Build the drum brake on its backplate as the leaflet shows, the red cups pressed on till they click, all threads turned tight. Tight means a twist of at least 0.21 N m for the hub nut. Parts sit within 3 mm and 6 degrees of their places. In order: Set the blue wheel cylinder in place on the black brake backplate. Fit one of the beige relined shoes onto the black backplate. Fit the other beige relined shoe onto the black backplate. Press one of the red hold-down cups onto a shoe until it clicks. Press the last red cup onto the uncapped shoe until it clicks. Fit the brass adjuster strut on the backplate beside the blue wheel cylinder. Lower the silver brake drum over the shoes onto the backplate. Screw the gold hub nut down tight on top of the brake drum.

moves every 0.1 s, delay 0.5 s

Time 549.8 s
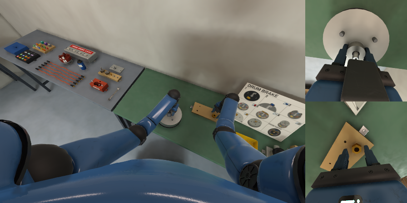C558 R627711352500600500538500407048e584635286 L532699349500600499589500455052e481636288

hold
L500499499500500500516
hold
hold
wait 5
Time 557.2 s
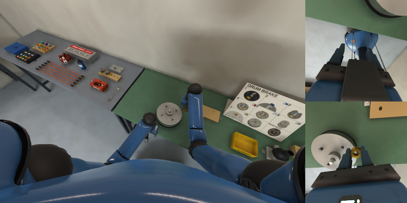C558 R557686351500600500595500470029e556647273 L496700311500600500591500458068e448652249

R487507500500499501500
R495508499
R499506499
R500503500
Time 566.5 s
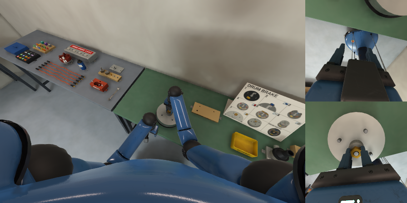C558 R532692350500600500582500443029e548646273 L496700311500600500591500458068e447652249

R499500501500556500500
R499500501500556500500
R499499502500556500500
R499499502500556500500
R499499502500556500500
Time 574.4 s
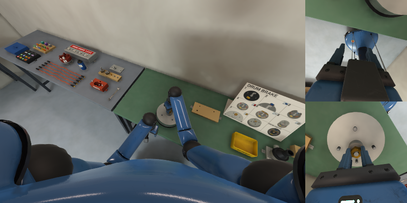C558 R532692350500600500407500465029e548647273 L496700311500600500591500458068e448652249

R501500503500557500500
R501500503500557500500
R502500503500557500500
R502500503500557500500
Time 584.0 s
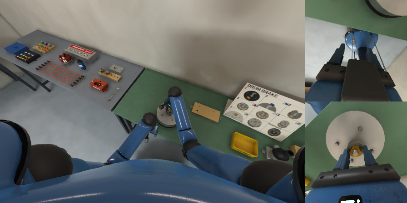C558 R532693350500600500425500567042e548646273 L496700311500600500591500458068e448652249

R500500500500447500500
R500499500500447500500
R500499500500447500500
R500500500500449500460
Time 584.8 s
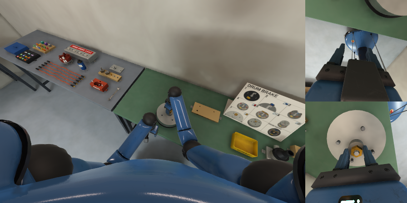C558 R532693350500600500438500421042e548646273 L496700311500600500591500458068e448652249

R501499502501501500469
hold
hold
hold
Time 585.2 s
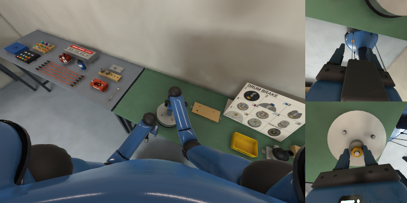C558 R532693350500600500489500401042e548646273 L496700311500600500591500458068e448652249

R501499502501524500500
R501499502501548500500
R501499502501556499500
R501499502500556499500
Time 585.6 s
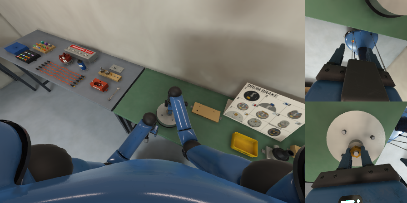C558 R532693350500600499492499400029e548646273 L496700311500600500591500458068e448652249

R501499502500556500500
R501499501500557500500
R500499501500557500500
R500499501500557500500
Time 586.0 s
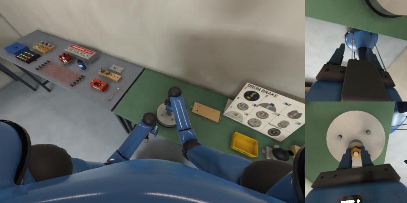C558 R532693350499600500448499414029e548646273 L496700311500600500591500458068e448652249

R500499501500557499500
R500499501500557499500
R500499501500557500500
R500499501500557500500
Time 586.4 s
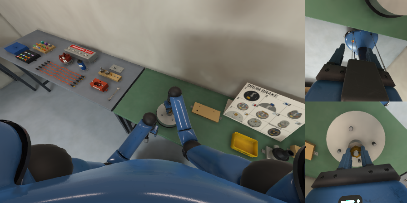C558 R532693350500600500402500482029e548646273 L496700311500600500591500458068e448652249

R500499501500556500500
R500499502500556500500
R500499502500557500500
R500499502500555500500
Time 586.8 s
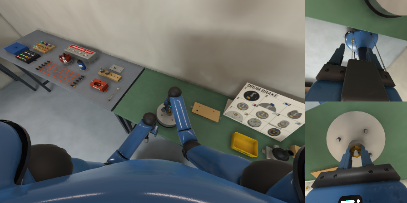C558 R532693350500600500422500563029e548646273 L496700311500600500591500458068e447652249

R500499502500545500500
R500499502500534500500
R500499502500524500500
R500499502500516500500
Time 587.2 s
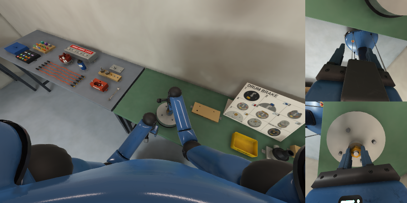C558 R532693350500600500496500600029e548647273 L496700311500600500591500458068e448652249

R500499502500511500500
R500499502500509500500
R500499502500508500500
R500499502500507500500
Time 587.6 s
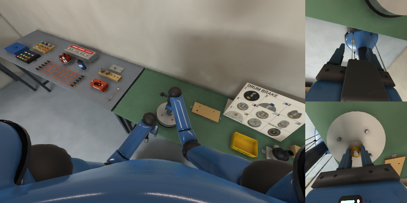C558 R532693350500600500554500584029e548647273 L496700311500600500591500458068e448652249

hold
hold
R500500500500500500500
hold
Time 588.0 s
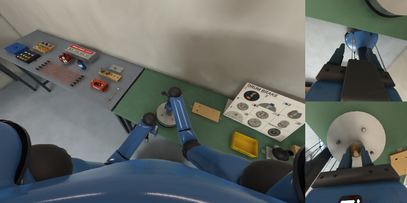C558 R532693350500600500566500575029e548647273 L496700311500600500591500458068e448652249

hold
hold
R500500500500500500513
hold
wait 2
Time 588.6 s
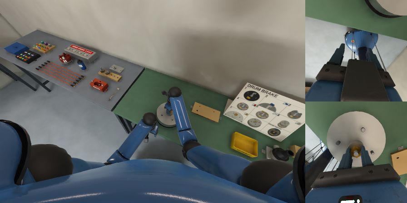C558 R532693350500600500568500573029e548647273 L496700311500600500591500458068e448652249

R500500500
hold
hold
R498488506500502500500
R495478514500502500540
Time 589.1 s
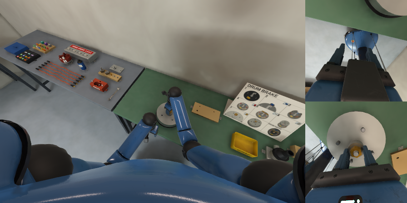C558 R532693350500600500568500573042e548646273 L496700311500600500591500458068e448652249

R490480528500500500540
R485488540500499500540
R483493546500499500540
R483496546500498500540
R483499544501498500536
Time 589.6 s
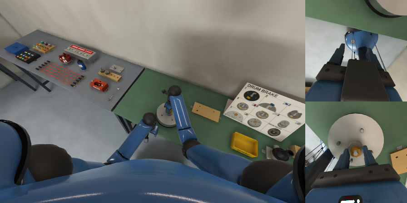C558 R531690352500600500569500572042e548646274 L496700311500600500591500458068e447652249

R484501541
R488502532501499500500
R492502521
R496502510
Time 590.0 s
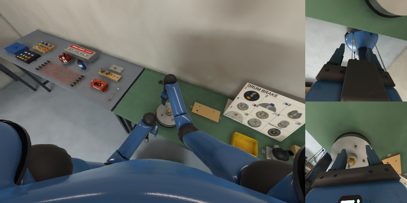C558 R525685369500600499568501573065e544638290 L496700311500600500591500458068e448652249

R499500503
hold
hold
hold
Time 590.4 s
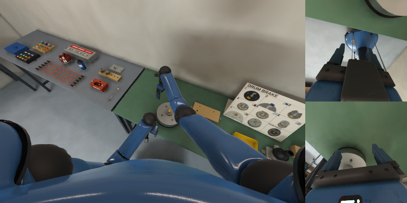C558 R519686385500600499567500575094e538622307 L496700311500600500591500458068e448652249

hold
hold
hold
hold
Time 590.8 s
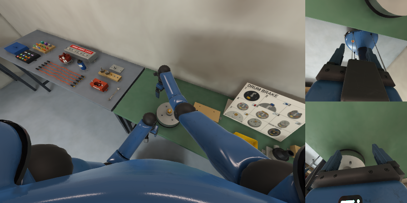C558 R518686387500600500567500575094e537619310 L496700311500600500591500458068e448652249

hold
hold
hold
hold
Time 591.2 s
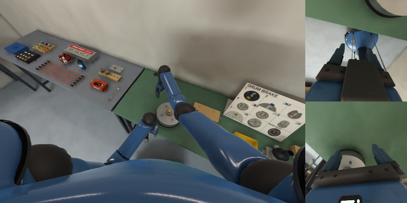C558 R518686387500600500567500575094e538619310 L496700311500600500591500458068e448652249

hold
hold
hold
hold
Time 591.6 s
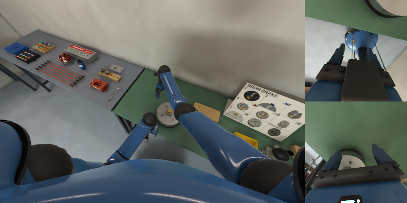C558 R518686387500600500567500575094e537619310 L496700311500600500591500458068e448652249

done
